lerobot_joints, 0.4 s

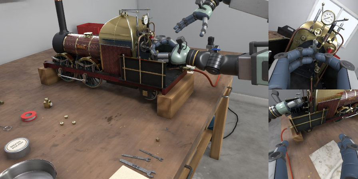R joints 28 100 178 54 -101 3, 643 -267 232, 30 75 -59, 93 -36 2, 126, tips 0 -75 146, 12 74 147, -12 74 147. L joints -23 78 26 49 31 67, 695 4 224, 99 1 15, -6 -91 42, 3, tips 0 12 129, 12 -8 130, -12 -9 131. Torso joints 609. Camera 297 777 463, 48 -76 -44, -86 -52 -4
{"right_j1.pos": 28.2, "right_j2.pos": 99.5, "right_j3.pos": 178.1, "right_j4.pos": 54.4, "right_j5.pos": -100.6, "right_j6.pos": 2.7, "right_grip.pos": 100, "right_thumb_x.pos": 0.0, "right_thumb_y.pos": -74.9, "right_thumb_z.pos": 145.6, "right_index_x.pos": 11.5, "right_index_y.pos": 73.6, "right_index_z.pos": 146.7, "right_middle_x.pos": -11.5, "right_middle_y.pos": 73.6, "right_middle_z.pos": 146.7, "left_j1.pos": -22.6, "left_j2.pos": 78.2, "left_j3.pos": 25.9, "left_j4.pos": 49.3, "left_j5.pos": 30.7, "left_j6.pos": 66.6, "left_grip.pos": 3, "left_thumb_x.pos": 0.0, "left_thumb_y.pos": 12.1, "left_thumb_z.pos": 129.4, "left_index_x.pos": 11.5, "left_index_y.pos": -7.9, "left_index_z.pos": 130.0, "left_middle_x.pos": -11.5, "left_middle_y.pos": -9.1, "left_middle_z.pos": 130.7, "t1.pos": 608.7}

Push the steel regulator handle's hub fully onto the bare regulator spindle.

{"right_j1.pos": 28.2, "right_j2.pos": 99.5, "right_j3.pos": 178.1, "right_j4.pos": 54.4, "right_j5.pos": -100.6, "right_j6.pos": 2.7, "right_grip.pos": 100, "right_thumb_x.pos": 0.0, "right_thumb_y.pos": -74.9, "right_thumb_z.pos": 145.6, "right_index_x.pos": 11.5, "right_index_y.pos": 73.6, "right_index_z.pos": 146.8, "right_middle_x.pos": -11.5, "right_middle_y.pos": 73.6, "right_middle_z.pos": 146.8, "left_j1.pos": -21.9, "left_j2.pos": 78.2, "left_j3.pos": 24.9, "left_j4.pos": 47.3, "left_j5.pos": 29.5, "left_j6.pos": 68.5, "left_grip.pos": 0, "left_thumb_x.pos": 0.0, "left_thumb_y.pos": 1.4, "left_thumb_z.pos": 122.6, "left_index_x.pos": 11.5, "left_index_y.pos": -2.6, "left_index_z.pos": 127.5, "left_middle_x.pos": -11.5, "left_middle_y.pos": 1.9, "left_middle_z.pos": 123.8, "t1.pos": 608.7}
